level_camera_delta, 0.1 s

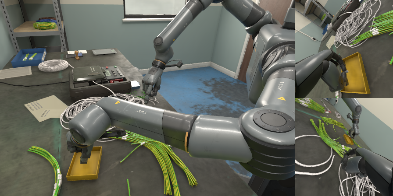R 32 411 745, -4 100 -3, -60 -5 -80, 0, tips 35 77 94, 30 110 121, 6 41 65, -13 37 59. L -200 456 411, -18 98 -10, 50 0 -87, 0, tips 18 -34 107, 24 -50 109, 6 -44 66, -13 -41 59. Camera 501, 1 49 87, 100 -2 0

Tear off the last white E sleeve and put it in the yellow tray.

R500500500t500500500i500499501m500500500r500500501 L502505502500500500500t501496499i500504498m500500500r500500500
